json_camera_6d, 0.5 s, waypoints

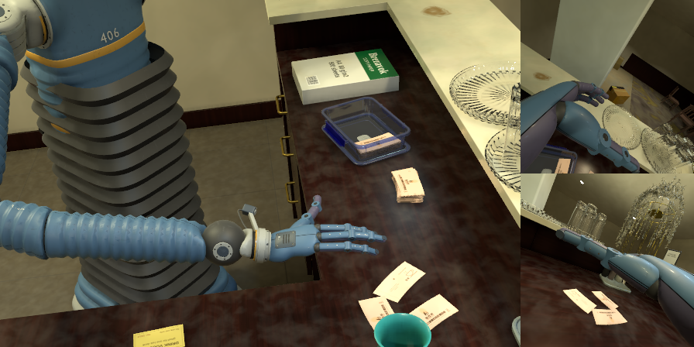R 155 164 1349, 75 40 53, 66 -41 -63, 92, tips 126 40 80, 25 135 133, 5 158 130, -13 136 132. L 257 -471 1548, 61 64 -47, -77 32 -56, 116, tips 15 27 139, 23 -111 142, 6 -111 142, -11 -111 137. Camera 1755, -11 -83 -55
{"right": {"position": [0.155, 0.164, 1.349], "rotation": [0.038, -0.819, 0.572, 0.664, -0.407, -0.627], "gripper": 0.092, "thumb": [0.126, 0.040, 0.080], "index": [0.025, 0.135, 0.133], "middle": [0.005, 0.158, 0.130], "ring": [-0.013, 0.136, 0.132]}, "left": {"position": [0.257, -0.471, 1.548], "rotation": [0.208, -0.696, -0.687, -0.766, 0.321, -0.557], "gripper": 0.116, "thumb": [0.015, 0.027, 0.139], "index": [0.023, -0.111, 0.142], "middle": [0.006, -0.111, 0.142], "ring": [-0.011, -0.111, 0.137]}}

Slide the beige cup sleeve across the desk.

{"right": {"position": [0.201, 0.220, 1.384], "rotation": [-0.347, -0.547, 0.762, 0.776, -0.624, -0.094], "gripper": 0.092, "thumb": [0.126, 0.040, 0.080], "index": [0.025, 0.135, 0.133], "middle": [0.005, 0.157, 0.129], "ring": [-0.013, 0.136, 0.132]}, "left": {"position": [0.258, -0.471, 1.548], "rotation": [0.208, -0.696, -0.687, -0.766, 0.320, -0.557], "gripper": 0.116, "thumb": [0.015, 0.027, 0.139], "index": [0.023, -0.111, 0.142], "middle": [0.006, -0.111, 0.142], "ring": [-0.011, -0.111, 0.137]}}
